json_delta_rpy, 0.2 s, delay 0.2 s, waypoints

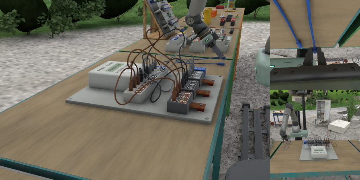R 296 -101 836, -64 -3 -77, 8 -100 -3, 11. Base. Camera 195 1307 1170, 34 -87 -35, -93 -36 -1

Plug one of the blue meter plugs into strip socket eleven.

{"arm": {"position": {"x": 0.0, "y": 0.0, "z": 100.0}, "rotation": {"roll": 17.2, "pitch": -1.8, "yaw": 14.9}, "grip": 0.00}, "base": {"forward": 0.0, "left": 0.5, "turn_left": 0.0}}
